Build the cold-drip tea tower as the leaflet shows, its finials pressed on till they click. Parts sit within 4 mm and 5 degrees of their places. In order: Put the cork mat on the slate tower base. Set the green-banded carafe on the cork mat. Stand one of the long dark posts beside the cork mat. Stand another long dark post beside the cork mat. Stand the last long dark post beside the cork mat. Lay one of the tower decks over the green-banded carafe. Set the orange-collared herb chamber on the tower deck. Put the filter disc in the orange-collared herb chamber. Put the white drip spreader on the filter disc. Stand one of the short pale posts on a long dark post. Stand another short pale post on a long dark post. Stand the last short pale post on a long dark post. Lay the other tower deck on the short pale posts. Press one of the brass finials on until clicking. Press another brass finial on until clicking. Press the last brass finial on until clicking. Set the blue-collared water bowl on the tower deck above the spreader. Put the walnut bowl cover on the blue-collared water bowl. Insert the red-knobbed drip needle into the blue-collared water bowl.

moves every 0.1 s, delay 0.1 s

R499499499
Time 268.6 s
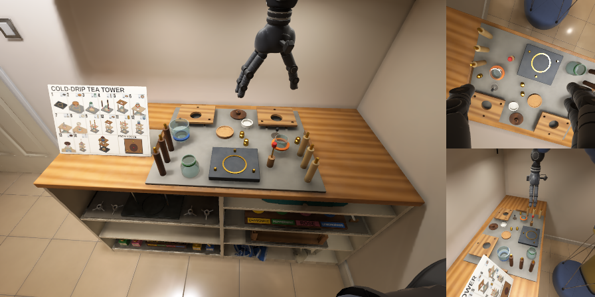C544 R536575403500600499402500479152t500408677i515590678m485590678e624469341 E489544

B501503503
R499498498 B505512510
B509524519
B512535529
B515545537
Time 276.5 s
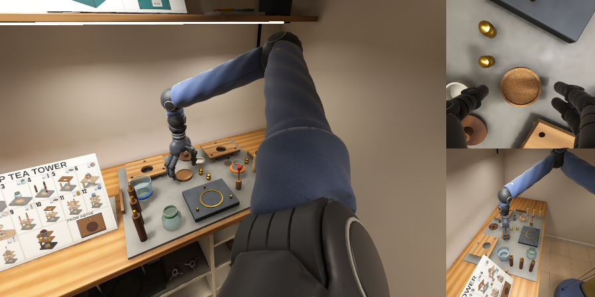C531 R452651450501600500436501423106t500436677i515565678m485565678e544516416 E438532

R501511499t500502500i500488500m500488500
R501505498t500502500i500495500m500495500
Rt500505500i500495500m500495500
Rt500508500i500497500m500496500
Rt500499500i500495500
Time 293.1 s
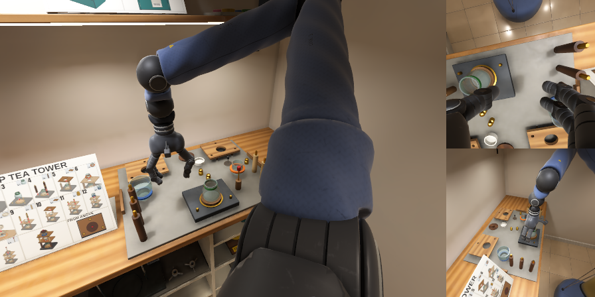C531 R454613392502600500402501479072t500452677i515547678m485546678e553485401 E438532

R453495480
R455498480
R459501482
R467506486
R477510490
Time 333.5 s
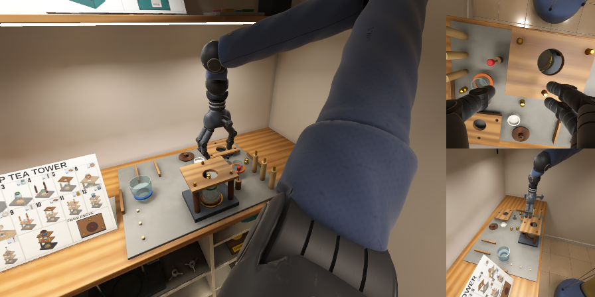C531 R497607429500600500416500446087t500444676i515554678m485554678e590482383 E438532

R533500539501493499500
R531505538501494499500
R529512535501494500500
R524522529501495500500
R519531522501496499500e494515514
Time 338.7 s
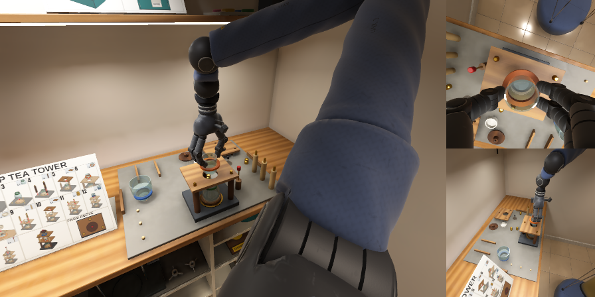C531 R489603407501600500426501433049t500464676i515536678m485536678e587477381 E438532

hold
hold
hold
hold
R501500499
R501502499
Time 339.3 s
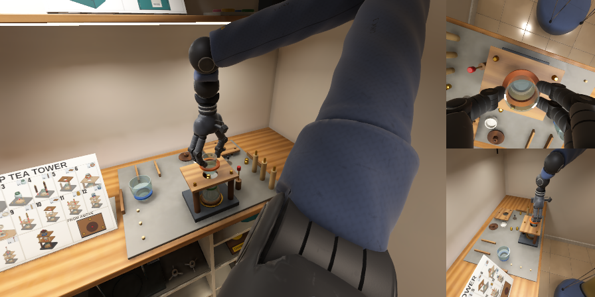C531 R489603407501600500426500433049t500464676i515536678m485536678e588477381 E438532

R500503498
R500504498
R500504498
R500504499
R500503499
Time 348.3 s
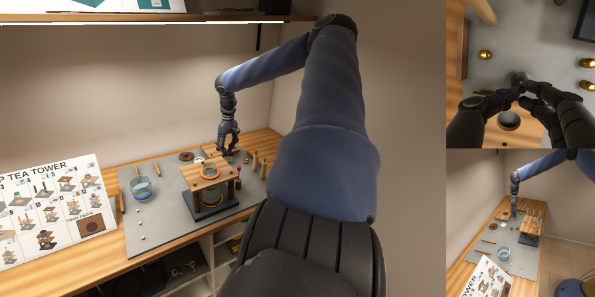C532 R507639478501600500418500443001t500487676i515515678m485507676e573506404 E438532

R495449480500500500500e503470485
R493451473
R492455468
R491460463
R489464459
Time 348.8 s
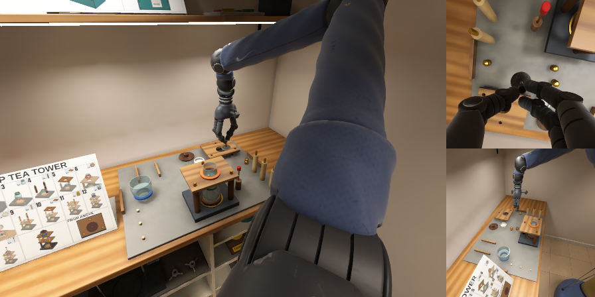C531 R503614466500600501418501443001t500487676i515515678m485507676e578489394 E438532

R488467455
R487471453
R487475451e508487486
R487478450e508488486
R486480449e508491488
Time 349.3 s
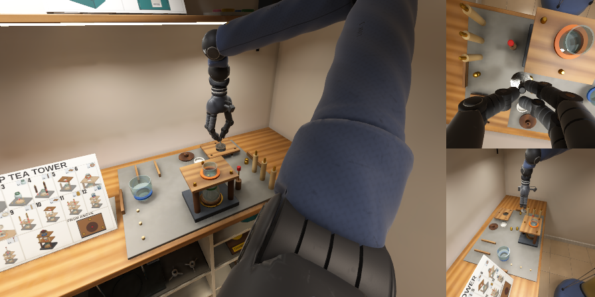C531 R497598441501600501418501443001t500487676i515515678m485507676e584478384 E438532

R486484448e508494491
R486488449e506497494
R487493452e505499496
R489499460
R491505469
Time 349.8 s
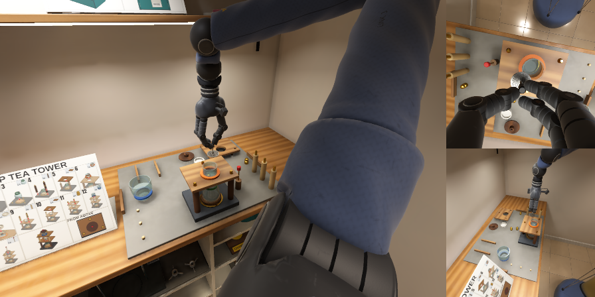C531 R490592416501600501418501443001t500487676i515515678m485507676e588473378 E438532

R495510481
R498511491
R499507497
hold
hold
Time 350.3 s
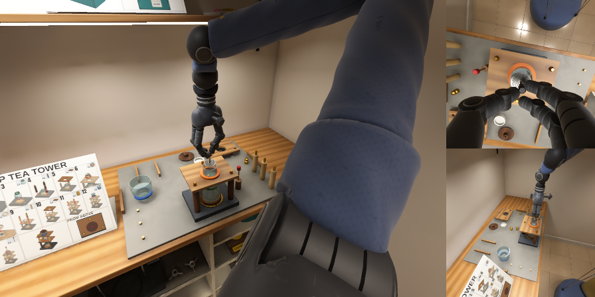C531 R488597409501600500418500443001t500487676i515515678m485507676e588476380 E438532

hold
R501499498
R501500499499500501500
R501502499
R501503499499500501500
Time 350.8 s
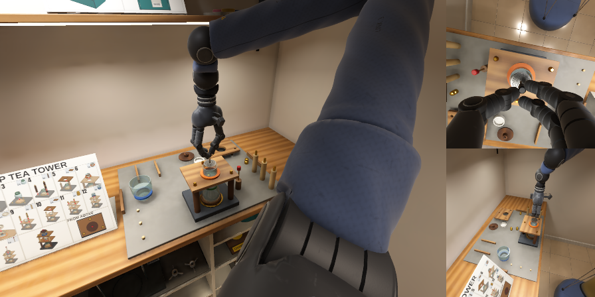C531 R488597409500600499418499443001t500487676i515515678m485507676e589476380 E438532

R500504498499500501500
R500504498499500501500
R500504499
R500504499499500500500
R500504498
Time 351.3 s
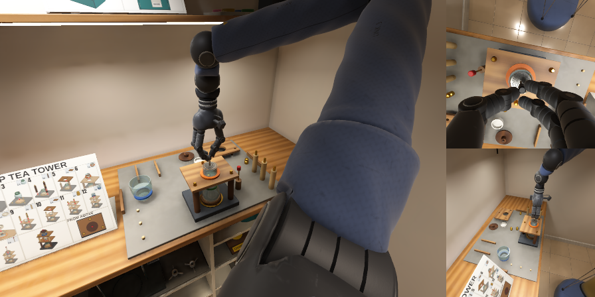C531 R488600409499600497418497443001t500487676i515515678m485507676e590479382 E438532

R500504498
R500504499
R500504499
R500504498
R501504498
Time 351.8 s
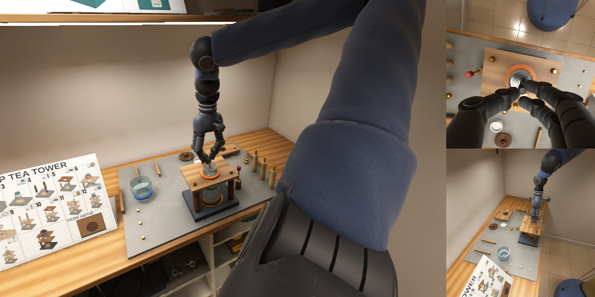C531 R488603409499600496418497443001t500487676i515515678m485507676e589481383 E438532

R501504498
R500504498
R500503499
R500502499
R500501498t500504498i500492497
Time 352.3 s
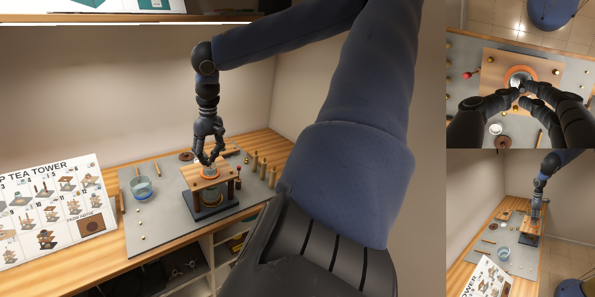C531 R488606409499600496418497443001t500487676i515515678m485507676e589483385 E438532

hold
hold
hold
Rt500502499i500496498
Rt500501500i500500501
Rt500499500i500502500m500502500
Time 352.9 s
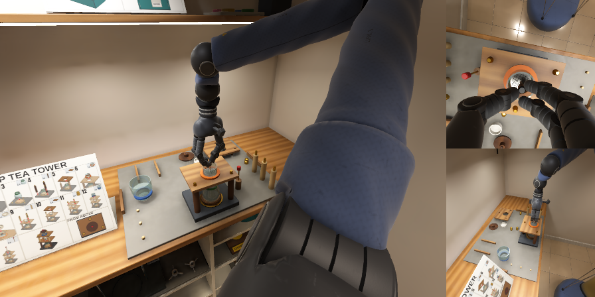C531 R488607409499600496418497443002t500486676i515515678m485507676e589483385 E438532

Rt500497500i500503500m500503500
Rt500496500i500503499m500504500
hold
Ri500499500m500506501
Ri500499500
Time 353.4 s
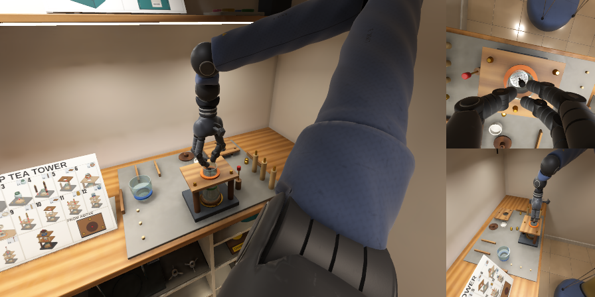C531 R488607409499600496418497443010t500482677i515519678m485511676e589483385 E438532

Rm500505501
Ri500499500m500503501
hold
hold
R497498495501500500500t500491500i500508500m500509500
R492497491t500483500i500516500m500517500
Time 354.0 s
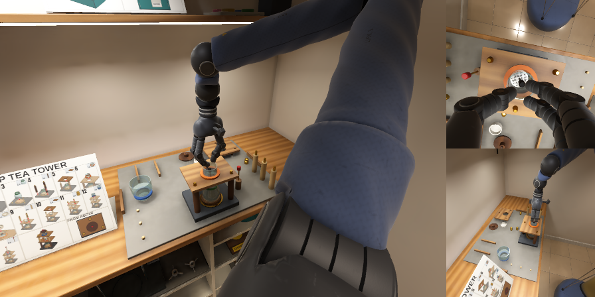C531 R488607409499600496418497443012t500482677i515517678m485516678e589483385 E438532

R487497486502500499500t500476500i500524500m500524500
R484498484t500476500i500525500m500525500
R484501484502500500500
R486504486
R490505490m500504500
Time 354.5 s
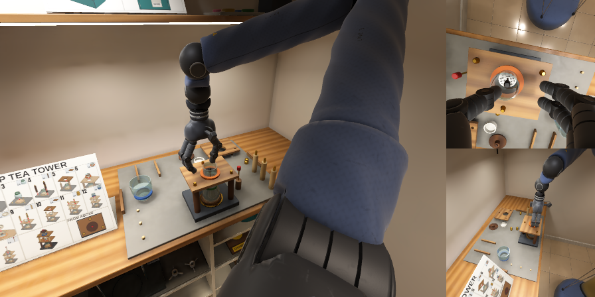C531 R481607403500600499418500443068t500454677i515545679m485544678e583483388 E438532

R495506494500500500500e493503506
R498504496
hold
hold
hold
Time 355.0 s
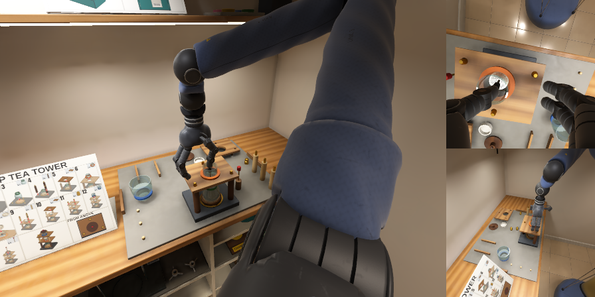C531 R478610400500600500418500443074t500451677i515548678m485548678e579483391 E438532

hold
R501499498
R501500498
R501501499
R500501499
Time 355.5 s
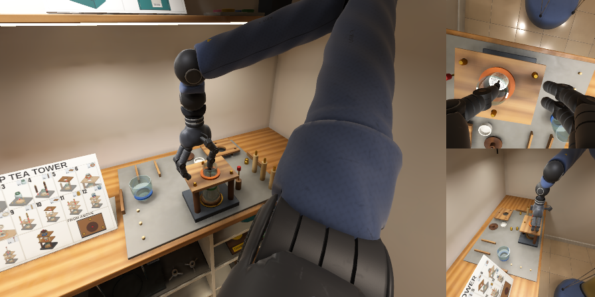C531 R479610400500600500418500443074t500451677i515548678m485548678e580483391 E438532

hold
R500500498
R500501498
hold
R500500499
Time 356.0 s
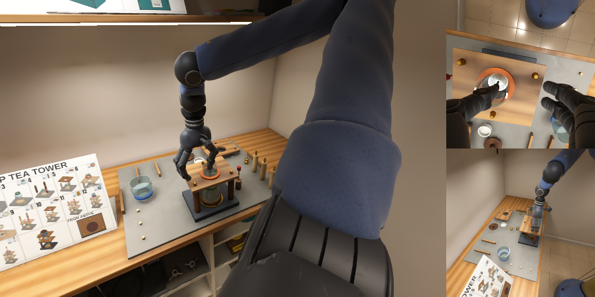C531 R478611400500600500418500443075t500451677i515548678m485548678e579484391 E438532

R501501499
R500498499
R500498498
hold
hold
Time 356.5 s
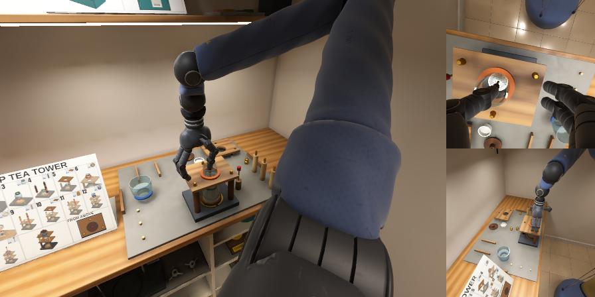C531 R478611400500600500418500443075t500451677i515548678m485548678e579484391 E438532

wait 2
R502499500
hold
R502499500
R502498500t500499500
hold
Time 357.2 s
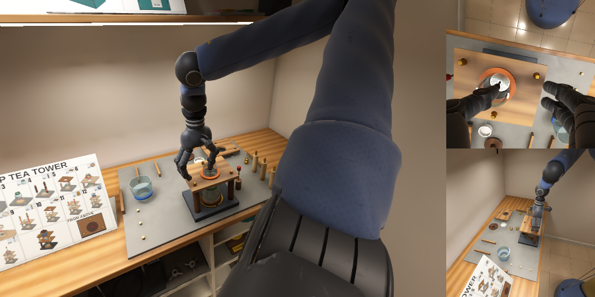C531 R479612400500600500418500443074t500451677i515548678m485548678e580484391 E438532

hold
R500497499
R501494499
R501490498
R500489498
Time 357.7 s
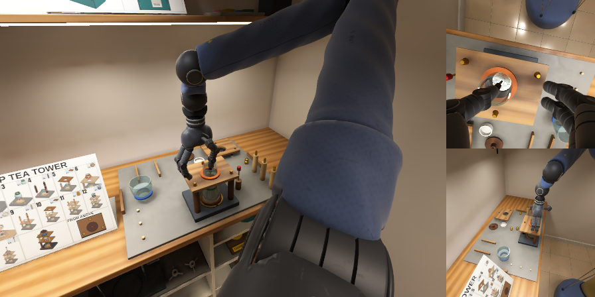C531 R479610401500600500418500443075t500450677i515548678m485548678e581484390 E438532

R500492498
hold
hold
hold
R500497498t500502500i500498500m500499500
R500496498t500505500i500496500m500496500
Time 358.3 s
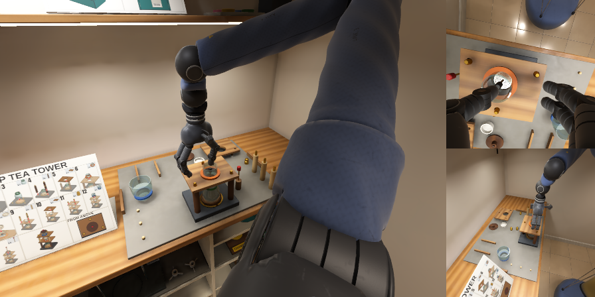C531 R479608401500600500418500443075t500450677i515548678m485548678e581482389 E438532

Rt500502500i500499500m500499500
R500496499t500505500i500496500m500496500
R500488500t500499500i500500499m500499500
R500480501t500499500m500500501
R499479508i500501500m500501500
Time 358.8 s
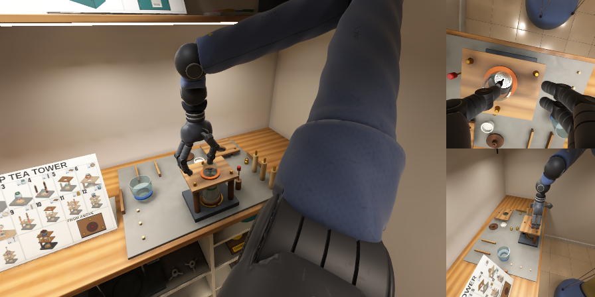C531 R479605401500600500418500443067t500455677i515544678m485545678e581481388 E438532

R498484517
R496493530500497500500
R495502540500494500500
R494510543500490499500
R494514542501485500500
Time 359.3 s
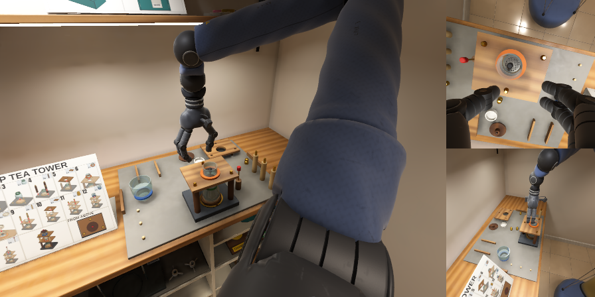C531 R477600414500600499421499439070t500453677i515546678m485546678e578479388 E438532

R495514537501483500500e482504511
R497513532501482500500e482502509
R497513528502482500500
R496513526502482501500
R497513525501482501500
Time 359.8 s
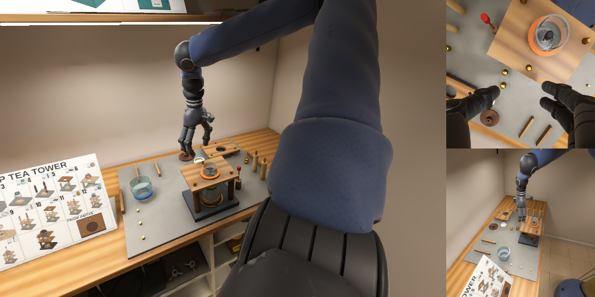C531 R475608434501600499443500418070t500453677i515546678m485546678e568480393 E438532

R497513525501482500500
R497513524501483500500
R496513524501483500500
R497514524501482501500
R497515524501482501500
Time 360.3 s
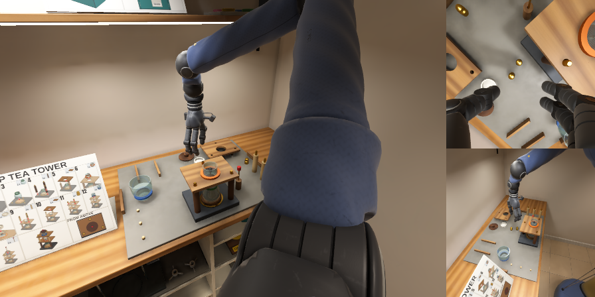C531 R472616448501600499474499404070t500453677i515546678m485546678e558481398 E438532

R497517525501483500500
R496519526502483500500
R496523529501483501500
R497527532501483501500
R497531532501487501500
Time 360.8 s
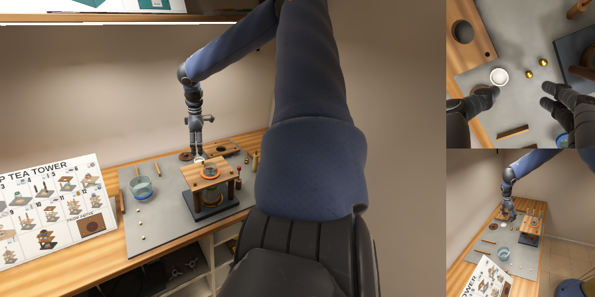C531 R470627464501600499507499400070t500453677i515546678m485546678e546485403 E438532

R496533529501492500500
R497532521501496500500
R499528513
R500520505
R501513501
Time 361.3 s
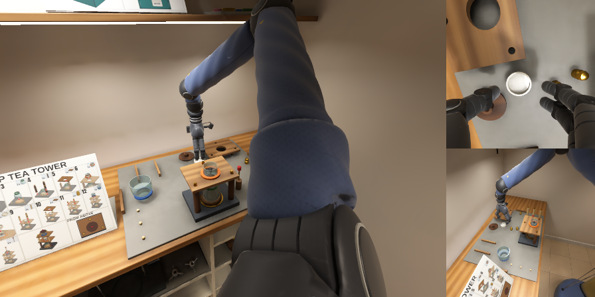C532 R468645477501600499522499402070t500453677i515546678m485546678e534496409 E438532

R500506499
hold
R500498498
hold
R501499499
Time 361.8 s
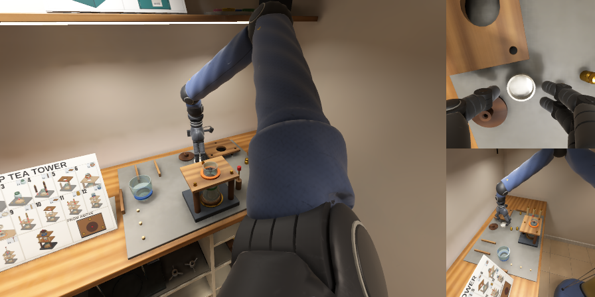C531 R468650478501600500522500402070t500453677i515546678m485546678e533499411 E438532

R500506499t500504500i500497500m500497500
R500514499t500502500i500498500m500498500
R500516499t500503500i500498500m500498500
R501512498500500501500t500501500
R501505498t500500499
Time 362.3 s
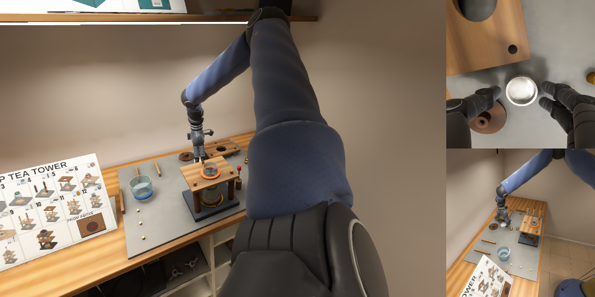C531 R468655478501600500522500402066t500455677i515544678m485544678e531502412 E438532

Rt500499500
Rt500499500
hold
Rt500504500i500496500m500496500
Rt500512500i500489500m500489500
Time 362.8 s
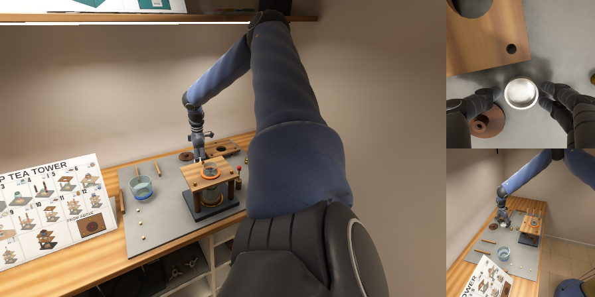C531 R468657478500600500522500402066t500455676i515544678m485544678e532503413 E438532

Rt500503500i500497500m500498500
Rt500502500i500498500m500498500
Rt500501500i500499500m500499500
Rt500506499i500495499m500495499
Rt500503500i500496500m500497500
Rt500501500i500499500m500499500
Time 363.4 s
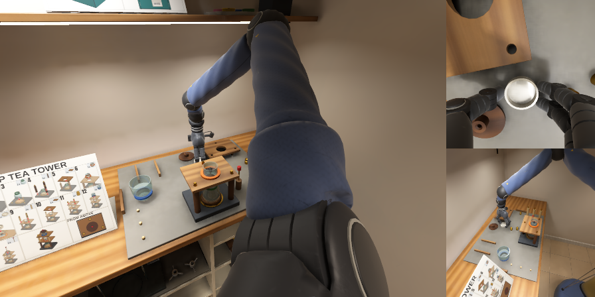C531 R468657478500600500522500402052t500462676i515537678m485537678e532503413 E438532

Rt500504499i500497499m500497499
Rt500508498i500494499m500494499
Rt500510498i500493499m500493499
Ri500493499
Rt500510498i500492498m500492498
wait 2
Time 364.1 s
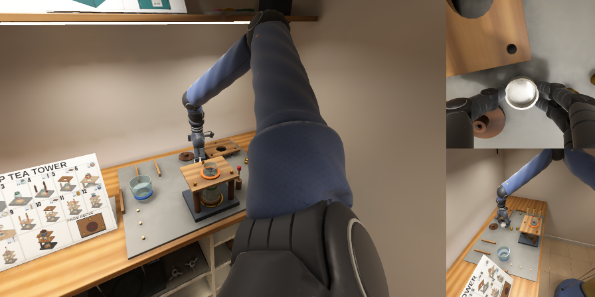C532 R468657478500600500522500402048t500464676i515535678m485535678e532503413 E438532

R501490498
R501480497
R501467494
R503458488500502500500
R505453481500505500500
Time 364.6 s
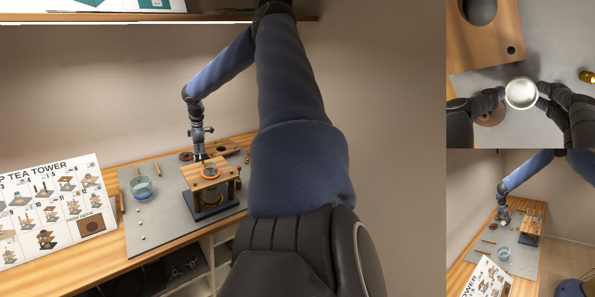C532 R469647477500600500521500402048t500464676i515535678m485535678e535498410 E438532

R508454475500509499500e519477487
R509458471500513499500e521480487
R508462469499516500500e524484487
R509467469499518500500e523490489
R508471470499518499500
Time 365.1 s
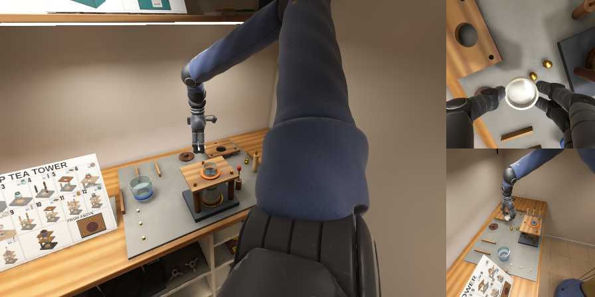C531 R473625463499600501499501400048t500464676i515535678m485535678e550486402 E438532

R508475471499518499500
R508476471499518499500
R509477470499519499500
R509478470499519499500
R508479470499518500500
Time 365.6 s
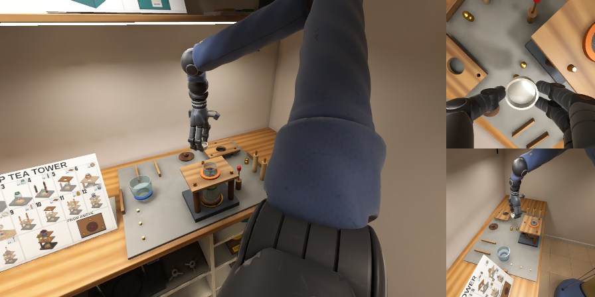C531 R477613448500600501465501406048t500464676i515535678m485535678e564481396 E438532

R508480469499518500500
R510480465499518499500
R511479462499518499500
R512479458499517500500
R513480454499515500500
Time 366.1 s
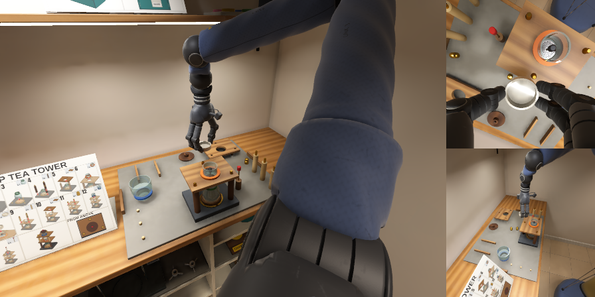C531 R483602430500600501436501423048t500464676i515535678m485535678e577479389 E438532

R513486454499511500500e521495484
R512493458499506499500e517496488
R508502467e512503495
R506512478e508508501
R504516488
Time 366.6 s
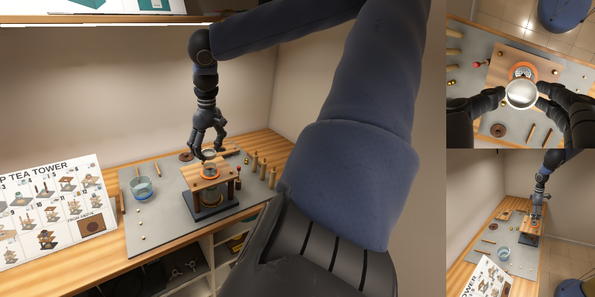C531 R488599410500600501426501433048t500464676i515535678m485535678e588477382 E438532

R501513494499501500500
R500507497
hold
hold
hold
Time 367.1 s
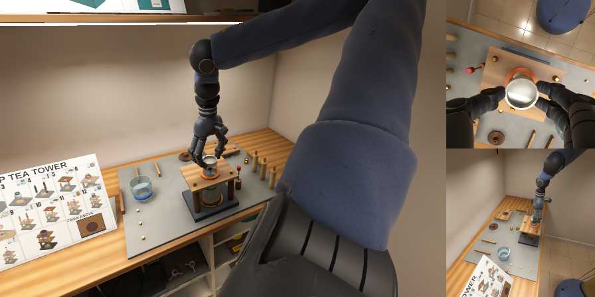C531 R489604407501600500425500433048t500464676i515535678m485535678e589480383 E438532

R500499499
R500501499
R500503498
R500504498
R500504498
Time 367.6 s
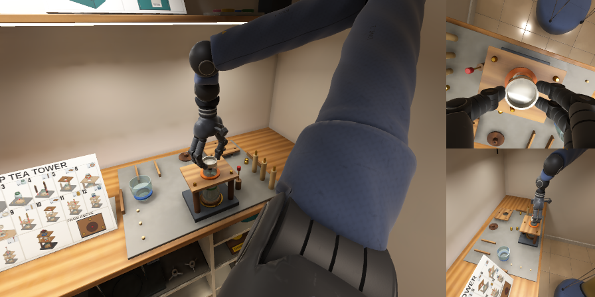C531 R489606407501600500425500433048t500464676i515535678m485535678e589481384 E438532

R500504498
R500503498
R500502499
R500501499
hold
